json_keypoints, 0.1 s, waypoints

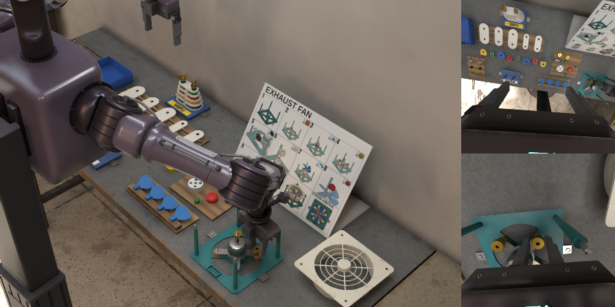R 374 -373 40, 0 0 -100, -9 -100 0, 31. L 510 114 467, 0 0 -100, 0 -100 0, 110. Base. Camera -576 -1173 1452, 55 52 -65, 68 -73 -1
{"right": {"points": [374.0, -373.2, 160.5, 376.3, -347.7, 40.5, 371.5, -398.3, 40.4]}, "left": {"points": [510.3, 114.3, 586.9, 510.2, 49.4, 466.8, 510.3, 179.4, 467.0]}, "base": [0.0, 0.0, 0.000]}

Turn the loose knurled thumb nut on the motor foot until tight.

{"right": {"points": [373.8, -373.4, 160.1, 376.7, -353.0, 40.2, 370.7, -393.3, 40.1]}, "left": {"points": [510.3, 114.1, 586.9, 510.3, 49.1, 466.9, 510.4, 179.1, 467.0]}, "base": [0.2, -0.1, 0.000]}
